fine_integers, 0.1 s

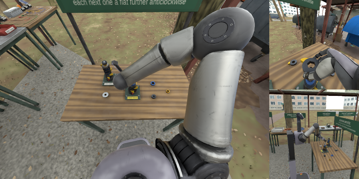R 504 -72 221, 68 15 -72, 21 -98 0, 34, tips 12 7 104, 12 70 105, 5 38 53, -8 36 47. Base. Head -11 57. Camera 120 -15 627, 54 -10 -84, -19 -98 0
50420,-7223,22138,-28203,-3013,-11431,3382,1206,743,10439,1218,7006,10529,533,3765,5271,-821,3561,4711,0,0,0,-1921,9876

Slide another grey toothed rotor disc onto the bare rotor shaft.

50591,-7289,20627,-28219,-2949,-11441,1833,1378,2564,10243,1390,5217,10329,535,3771,5269,-816,3484,4760,-6,16,0,-1937,9864
